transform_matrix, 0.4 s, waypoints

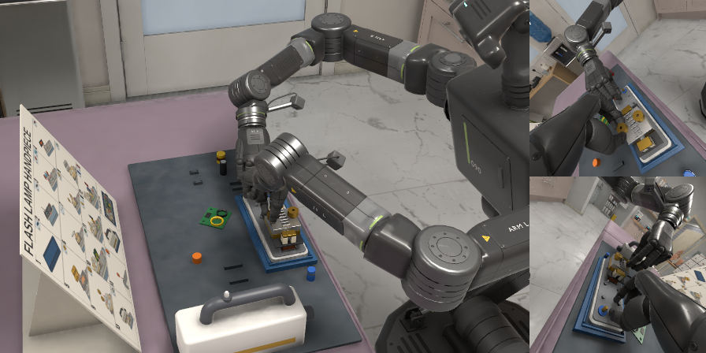R 523 -206 53, 5 26 -97, 21 94 26, 3, tips 15 34 123, 16 61 125, 6 44 74, -10 40 66, -21 39 60. L 548 -87 101, 0 1 -100, 10 100 1, 11, tips 15 -34 124, 24 -62 126, 6 -58 124, -9 -40 59, -21 -40 53. Camera 922 868 950, -28 -75 -60, -94 33 3
right matrix: -0.977 0.205 0.055 0.523 0.212 0.943 0.256 -0.206 0.001 0.262 -0.965 0.053; gripper: 0.003; thumb: 0.015 0.034 0.123; index: 0.016 0.061 0.125; middle: 0.006 0.044 0.074; ring: -0.010 0.040 0.066; little: -0.021 0.039 0.060
left matrix: -0.995 0.098 0.002 0.548 0.098 0.995 0.010 -0.087 -0.001 0.010 -1.000 0.101; gripper: 0.011; thumb: 0.015 -0.034 0.124; index: 0.024 -0.062 0.126; middle: 0.006 -0.058 0.124; ring: -0.009 -0.040 0.059; little: -0.021 -0.040 0.053

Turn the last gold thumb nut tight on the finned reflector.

right matrix: -0.978 0.205 0.050 0.522 0.211 0.944 0.254 -0.207 0.005 0.259 -0.966 0.045; gripper: 0.019; thumb: 0.013 0.019 0.126; middle: 0.006 0.044 0.075
left matrix: -0.570 0.822 0.002 0.548 0.822 0.570 0.013 -0.087 0.009 0.009 -1.000 0.100; gripper: 0.000; thumb: 0.018 -0.057 0.115; index: 0.021 -0.044 0.120; middle: 0.006 -0.048 0.119; ring: -0.010 -0.042 0.057; little: -0.021 -0.041 0.051
